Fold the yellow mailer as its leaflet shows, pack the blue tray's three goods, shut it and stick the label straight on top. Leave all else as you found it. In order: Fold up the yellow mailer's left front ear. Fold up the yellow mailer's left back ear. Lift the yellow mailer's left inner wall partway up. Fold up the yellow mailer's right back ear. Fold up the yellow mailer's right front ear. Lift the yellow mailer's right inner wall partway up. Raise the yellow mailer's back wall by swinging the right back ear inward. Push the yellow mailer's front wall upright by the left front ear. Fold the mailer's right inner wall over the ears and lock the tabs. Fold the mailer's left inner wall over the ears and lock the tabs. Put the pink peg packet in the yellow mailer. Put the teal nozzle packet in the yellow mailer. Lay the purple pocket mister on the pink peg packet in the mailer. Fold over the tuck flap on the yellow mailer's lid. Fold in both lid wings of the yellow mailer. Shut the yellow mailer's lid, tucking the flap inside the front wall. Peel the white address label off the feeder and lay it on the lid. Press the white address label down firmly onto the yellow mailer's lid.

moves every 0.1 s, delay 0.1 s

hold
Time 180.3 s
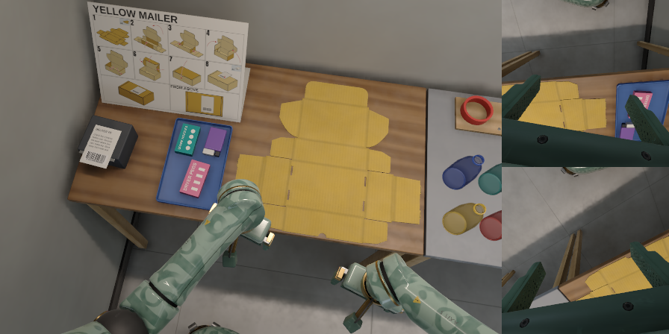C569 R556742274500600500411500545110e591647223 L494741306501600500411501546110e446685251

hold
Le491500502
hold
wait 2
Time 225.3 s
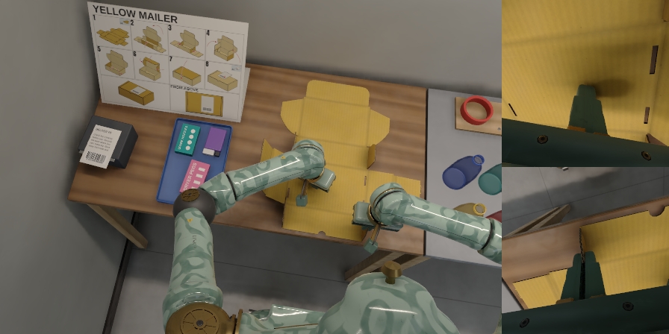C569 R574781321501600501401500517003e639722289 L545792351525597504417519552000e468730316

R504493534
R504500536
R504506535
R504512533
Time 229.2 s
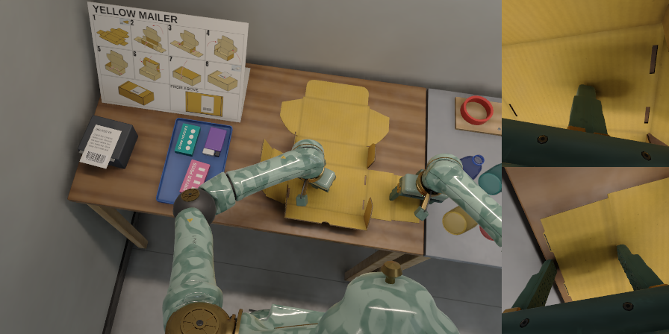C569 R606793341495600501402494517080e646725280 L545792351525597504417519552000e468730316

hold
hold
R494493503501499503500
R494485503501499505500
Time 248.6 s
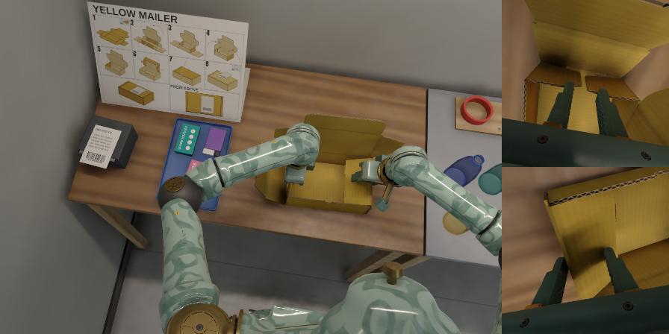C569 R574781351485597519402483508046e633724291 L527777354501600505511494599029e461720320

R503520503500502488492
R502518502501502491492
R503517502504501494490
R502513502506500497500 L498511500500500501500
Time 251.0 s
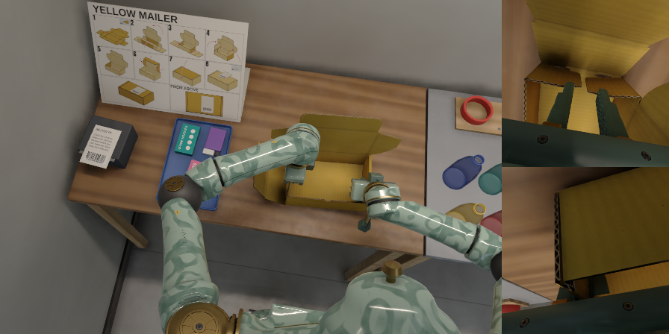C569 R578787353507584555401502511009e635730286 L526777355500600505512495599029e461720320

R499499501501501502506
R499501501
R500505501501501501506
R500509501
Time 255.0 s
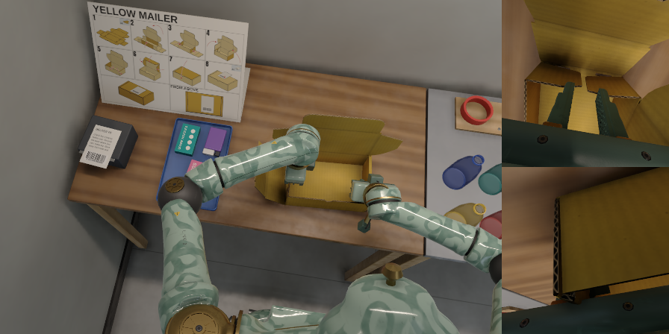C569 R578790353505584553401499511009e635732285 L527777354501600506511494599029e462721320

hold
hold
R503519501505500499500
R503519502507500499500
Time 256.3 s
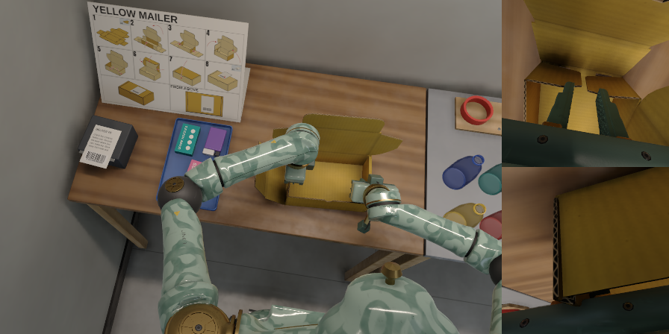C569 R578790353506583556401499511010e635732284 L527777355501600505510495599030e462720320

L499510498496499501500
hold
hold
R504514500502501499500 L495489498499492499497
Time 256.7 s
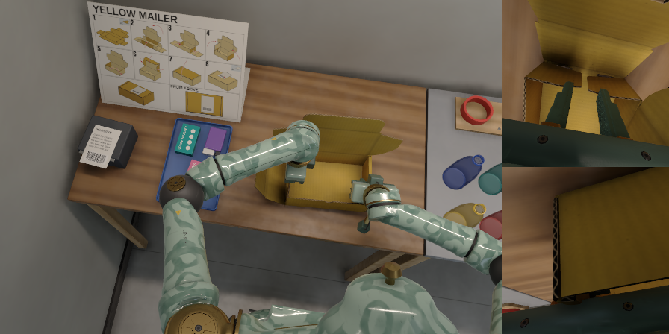C569 R578790353506582557401499511010e635732284 L527777354500600502509498600031e463720320

R504509499499501500500e502499500 L491470498500484498486
R504508499500501499500 L488459500502474497500
R504508500501500499506 L486463501502467496494
L483472502501463494500
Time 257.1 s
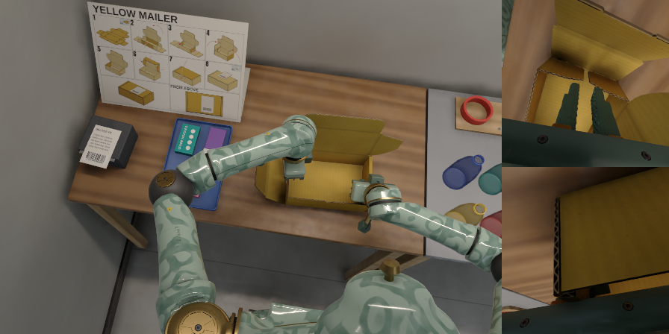C569 R578790353506584554401499511010e636731285 L523765354503600504482497598011e454712321

L480480504500462493500
L477489505498463492500
L474497506498464491500
L471502508497464490500
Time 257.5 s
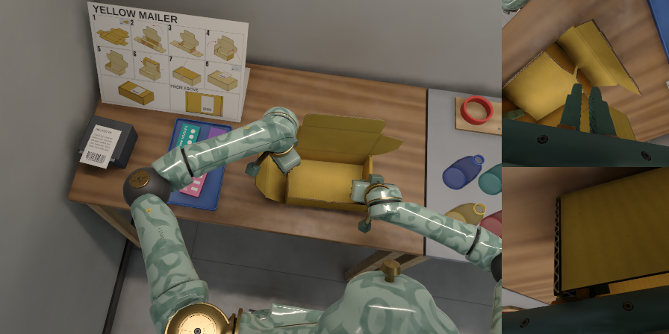C569 R578790353505584554401499511009e636731285 L514758355511599506434502575011e442707317

L470504509497464489500
L470506509497464489500
L472509508498466489500
L479525506499475492500
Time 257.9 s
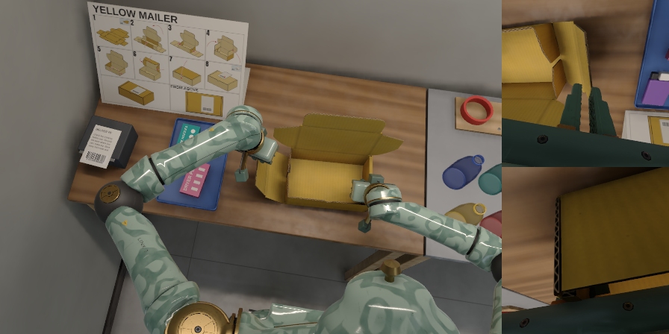C569 R578790353505584554401499511009e636731285 L501759359522597511407517532011e430708309

L487539504499485495500
L495531502499493498500
hold
hold
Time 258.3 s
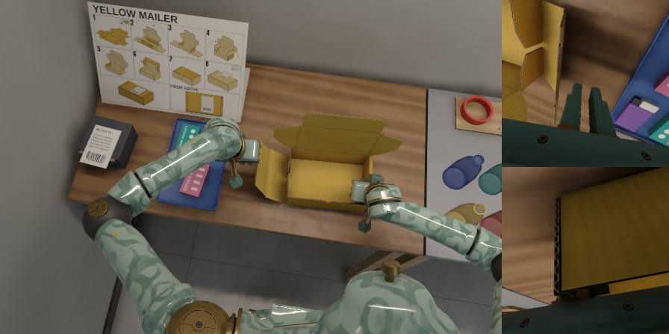C569 R578790353505584554401499511009e636731285 L497771360526596514404524513011e428713306

hold
L500501500
hold
L509499500500501497505
L524495500499502492500
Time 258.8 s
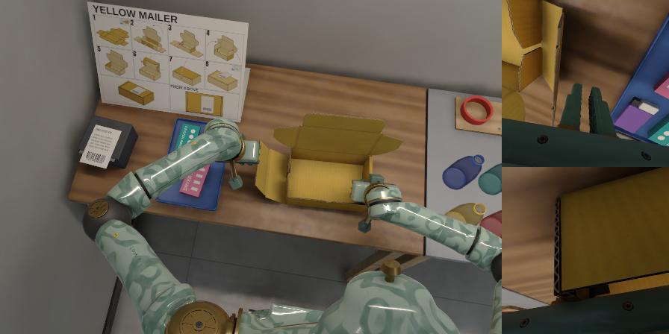C569 R578790353505584554401499511009e636731285 L498770360527595515404525513016e428713306

L534494499499503487513
L536495498499503484500
L535499497499503484514
L536504497499502486500
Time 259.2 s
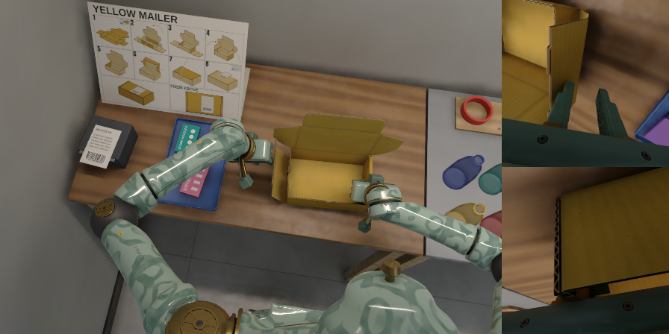C569 R578790353505584554401499511009e636731285 L511768359546588511412544517043e431717306

L539508496499502489509
L541510496499502491500
L535513497499501494503
L523515498
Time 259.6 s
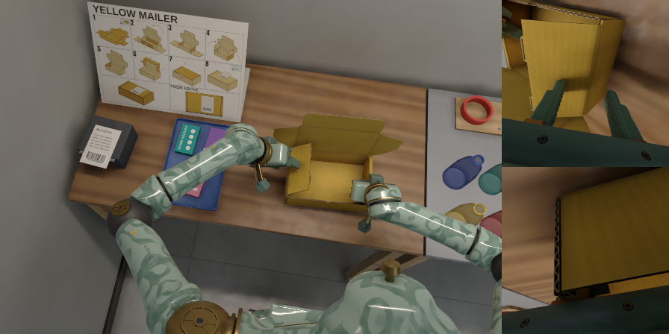C569 R578790353505584554401499511009e636731285 L527772358558581509419556518055e438724308

L513514498500500503500
L508510500501498511500
L505508502502497518500
L504509503502497520500
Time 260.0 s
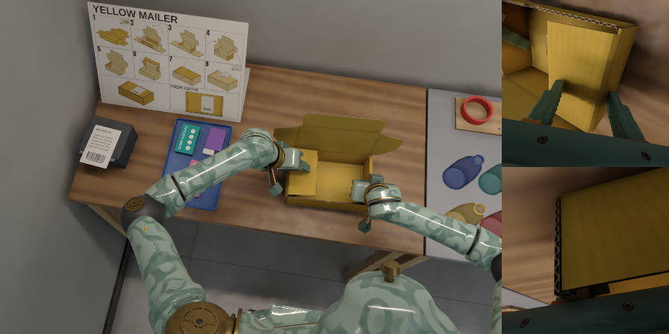C569 R578790353506584554401500511009e636731285 L530776357547588511412545516055e444724312

L502511503502496520500
L500514503502496520500
L498516503502497519491
L496516504502497517500
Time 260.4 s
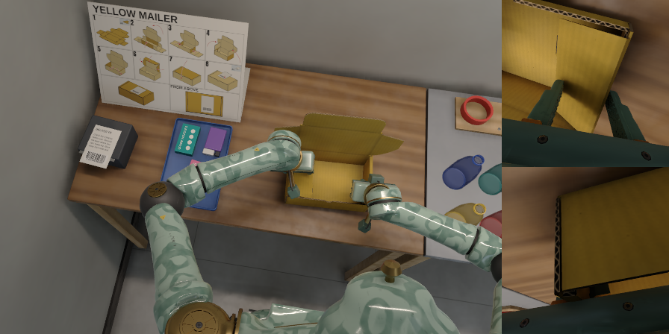C569 R578790353506584554401500511009e636731285 L531781358523596515403521513055e452721317

L495516504502497515485
L496516502502498512500
L498516502504499508493
L498514502506499503500
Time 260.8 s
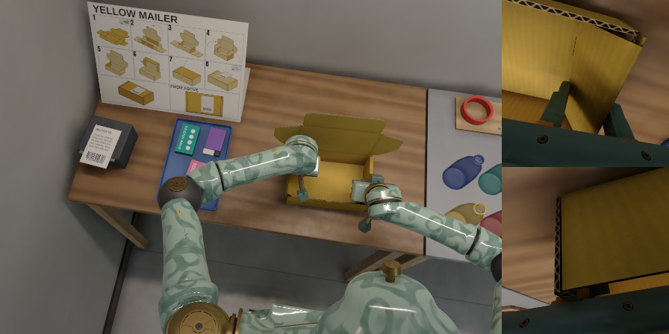C569 R578790353506584554401500511009e636731285 L529787359502598519401500510032e462722320

L499510502508500500496
L497504501510500499500
L497500502512500499490
L495497503515500499500
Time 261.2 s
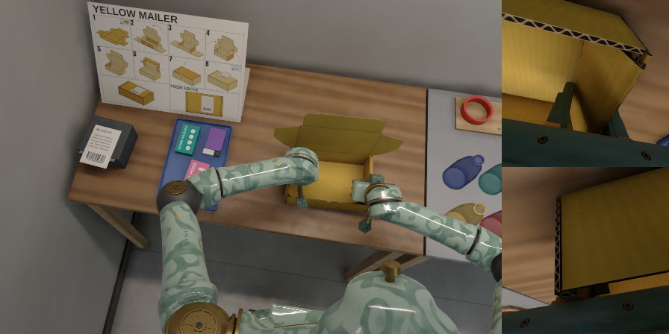C569 R578790353505584554401500511009e636731285 L527789359503595532401500510023e459724318

L497495503518500499490
L497493504519499499490
L499494504515500499494
L499497503508500499500
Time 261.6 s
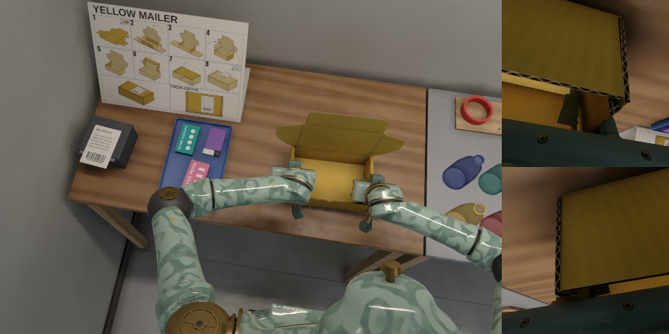C569 R579790353505584554401499511009e636731285 L527787360505584554400500510014e455727315

hold
hold
L499499502501500500493
L499499502501500500494
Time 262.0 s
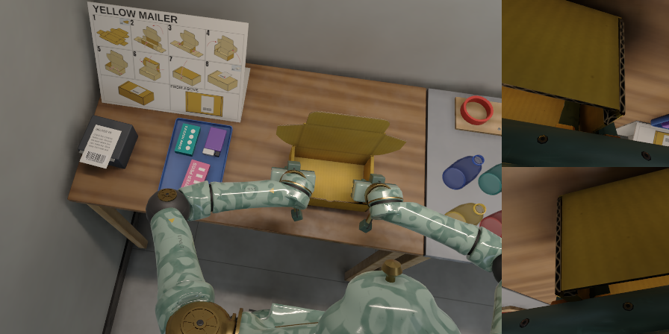C569 R579790353505584554401499511009e636731285 L526787361505583555400500510010e454727315

L501498501501500500495
L501499501501500500495
L501499501501499499495
hold
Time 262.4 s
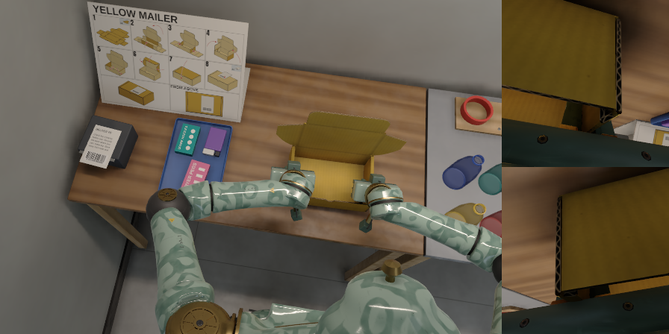C569 R579790353505584554401499511009e636731285 L526787361505583555401499510008e455727315

hold
hold
hold
hold
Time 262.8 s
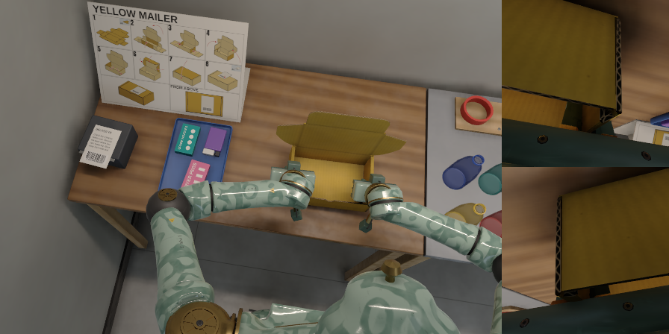C569 R579790353505584554401499511009e636731285 L526787361504583555401499510008e455727315

L501500501501499498506
L501501501
L501505501
L501509501500500499506
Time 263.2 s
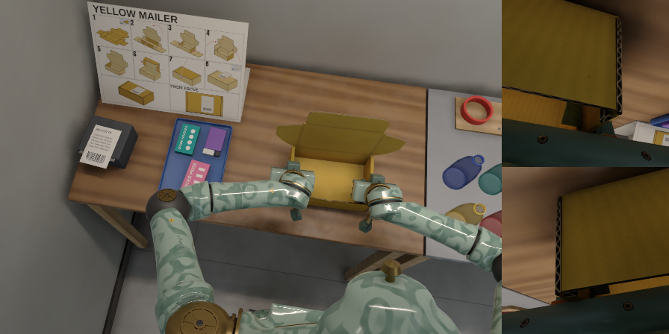C569 R579790353506584554401499511009e636731285 L526788361506583555401500510009e454727314

L501511500
L501511500500499501500
L501514500
L501516500
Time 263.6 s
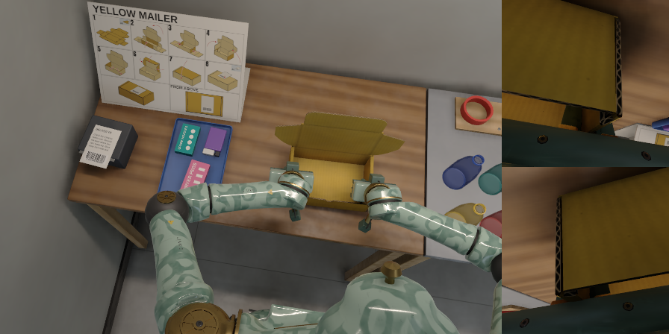C569 R579790353506584554401500512009e636731285 L526789361507583556401501511009e454728314

L501516500500499501506
hold
L501515500
hold
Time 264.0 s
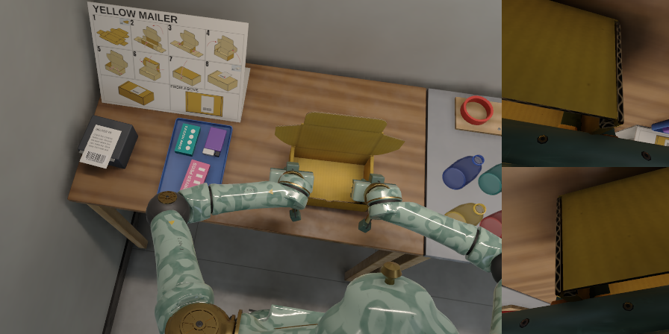C569 R579790353506584554401500512009e636731285 L526790361506584555401500510010e455728314

L501513500501499500506
hold
R501506499502499500515 L501511500502499501515
R501499499 L501502500
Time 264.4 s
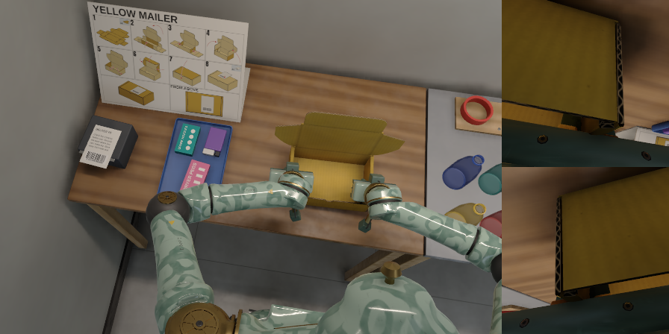C569 R579790353506584554401500512024e636731285 L526790361506584554401501510024e455728314

R501488498 L501488499e499494503
R501467493 L499465494501499500500e493484505
R500449487501498500503 L493446487498500501532e486476506
R503448485498491500500 L478448485489502502500e476469505
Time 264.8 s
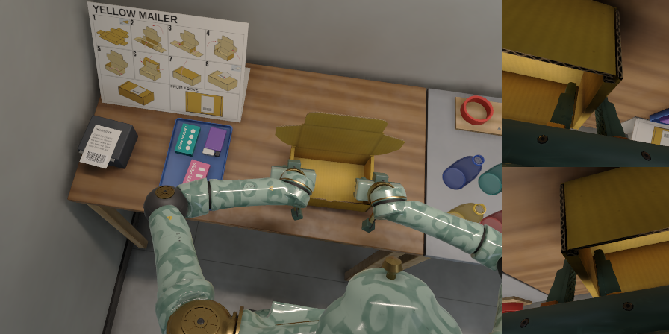C569 R579778350505583555401499510027e640727285 L525777358506584553401500510054e452722316

R508457487495483501504 L463461488480504503529e468465501
R514466490492475501500 L449474491476505503500
R517472491490469502504 L440484490477506503500
R518473490489467502500 L433494489484506503500
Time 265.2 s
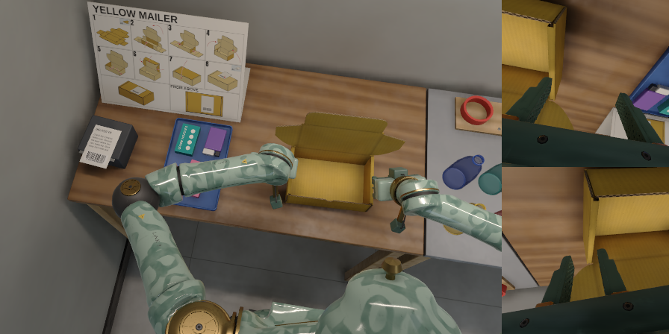C569 R584763346487588545403497478035e652715281 L506765354505596527402500517083e436710313

R518473491490466503503 L431501489492505501500
R518474496492466503500 L429505489497505501500
R517474502495467504500 L429506489499505501503
R516476513499467505500 L430506489500505500500
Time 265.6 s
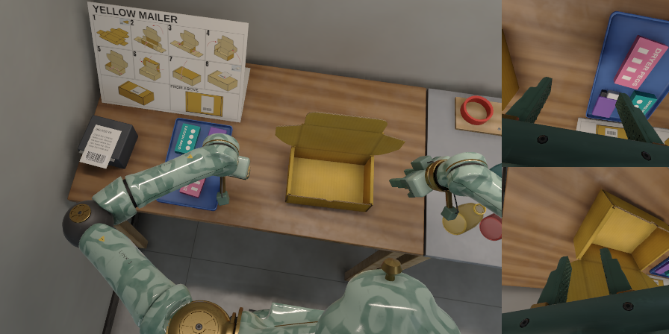C569 R591752344467591524424489436038e658707277 L477766350505598520403500525084e417705297

R514478522504468507500 L435505490500505500500
R511480531508468508500 L458503493
R511481536511468509500
R511482540512469509500 L499501500
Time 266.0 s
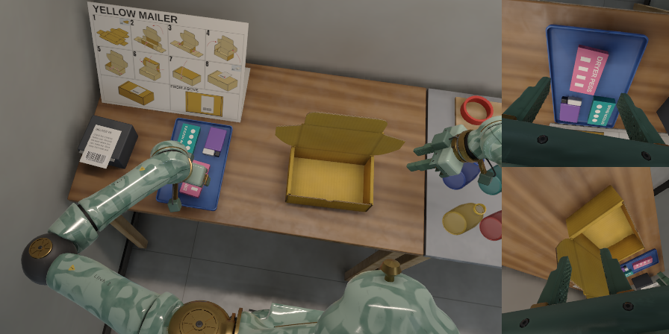C569 R597743355448585513462490408038e653707282 L459767348506598520404500529086e408700284

R511483537512471509500
R506489522508482506500
R501496508504493502500
hold
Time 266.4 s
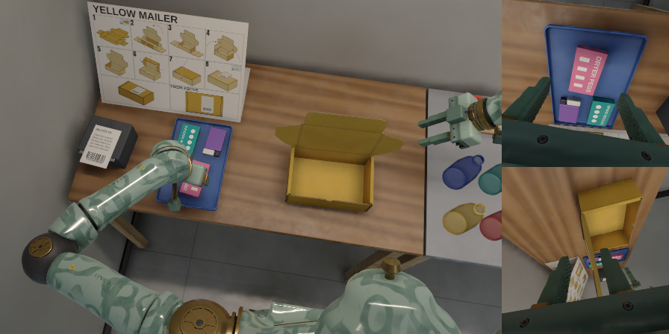C569 R599738366438578506489499401038e645706291 L459768348506598520404500529086e408700284

hold
L501520508500500500497
L501539516
L501545517499500500497
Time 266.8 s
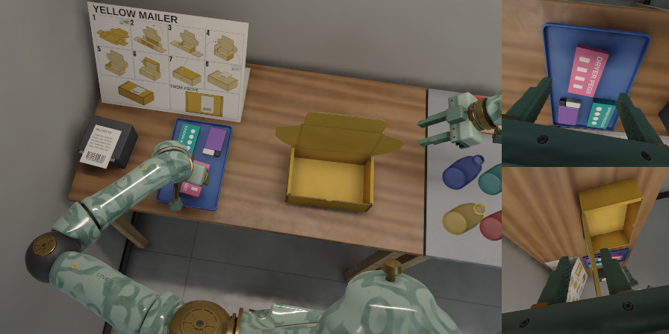C569 R599739365439579506489499401038e645706291 L460775351506598520404500529083e410704287

L501539513
L501533506501500500497
L500527501
L500516500501500500497
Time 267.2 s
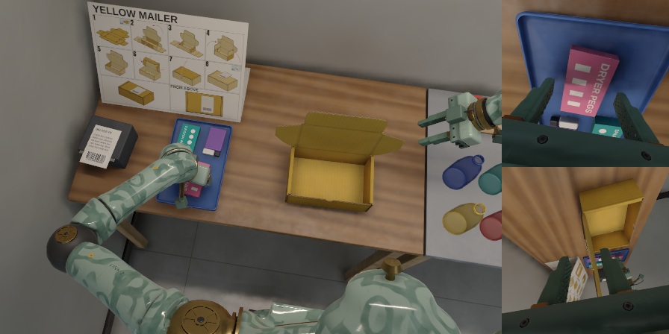C569 R599739366439579506489499401038e645706291 L460788355506598520404500529077e414710291

hold
hold
L499499499500500500497
hold
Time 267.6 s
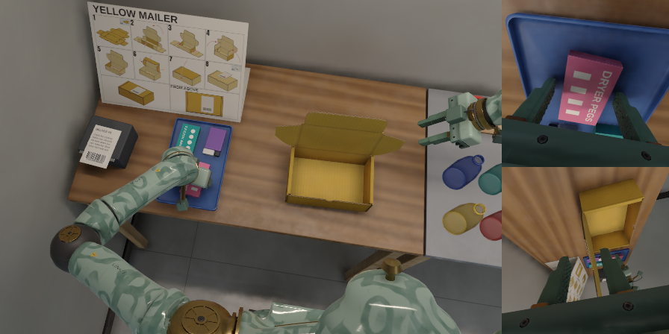C569 R599739366439579506489499401038e645706291 L460791355506598520404500529071e415712291

L500500500500500500497
L500500500
L500500499500500500497
hold
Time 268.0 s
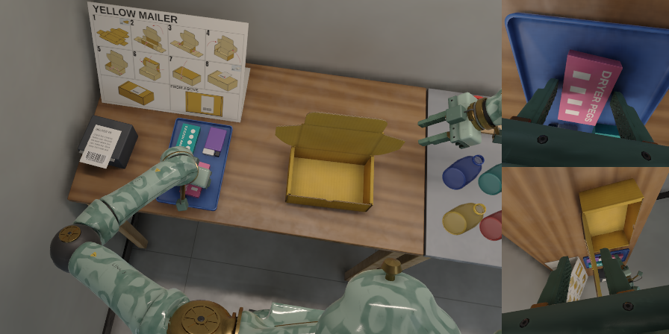C569 R599739366439579506489499401038e645706291 L460791355506598520404500529065e415712291

L500499500500500500497
L500499500
L500499500500500500497
L500500499
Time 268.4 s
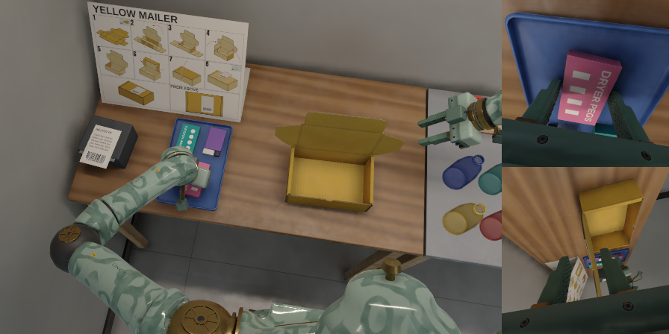C569 R599739366439579506489499401038e645706291 L460791355506598520404500529059e415712291

L500500499500500500497
hold
L500499500500500500497
hold
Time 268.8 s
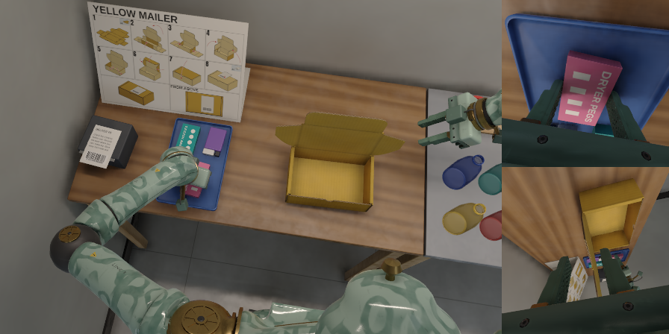C569 R599739366439579506489499401038e645706291 L460791355506598520404500529054e415712291

L500500500500500500497
hold
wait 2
L500471500
L501443500
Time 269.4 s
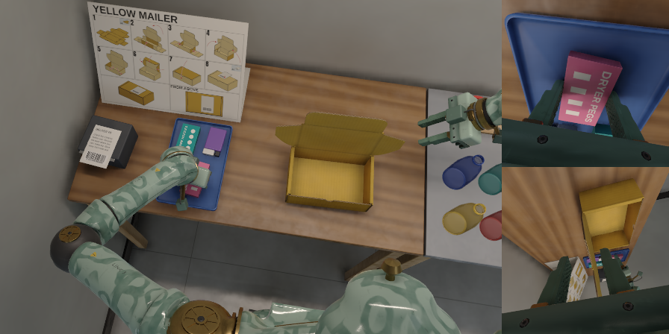C569 R599739366439579506489499401038e645706291 L460788355506598520404500529054e414710291

L508434500500499500500
R501499499 L518445499500498500500e500483506
L535462500500497500500e510491518
L550477500500496500500
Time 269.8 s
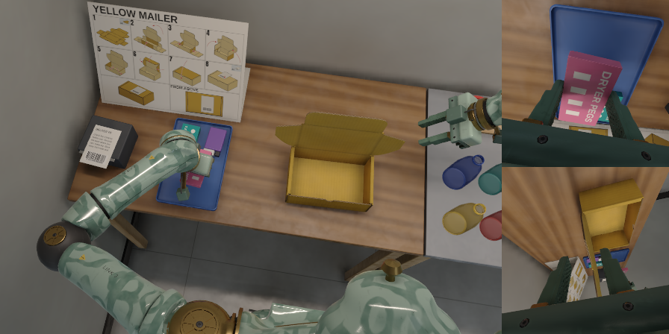C569 R599738366439579506489499401038e645706291 L467765355506598520404500526054e413703293

L562490499500494500500
L569497499500493500500
L572501499500494500500
L572501499500495500500
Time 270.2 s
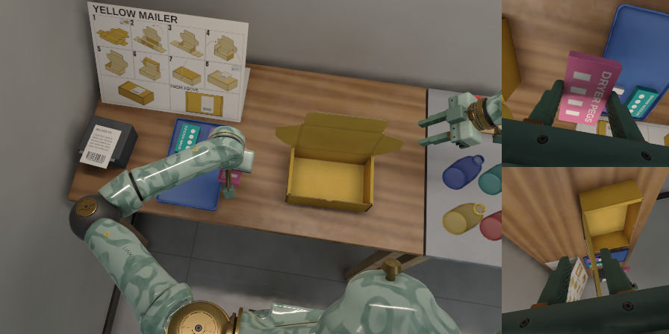C569 R600739366439579506489499401038e645706291 L495763354503598520402500518054e429707309

L571501498501496499500
L571501497501497499500
L571501497500498499500
L572502497500498500500
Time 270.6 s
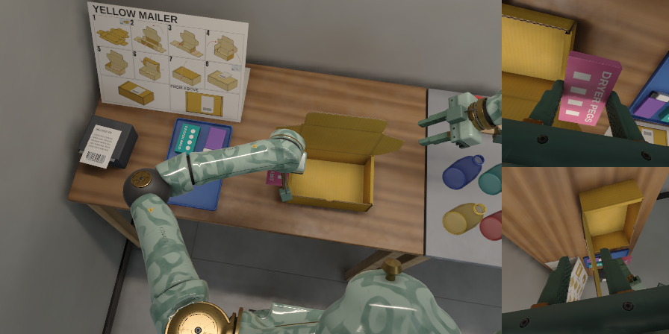C569 R599739366439579506489499401038e645706291 L524764353502598520401500513054e453709322

L572502497
L570503497
L563507498
L554514500
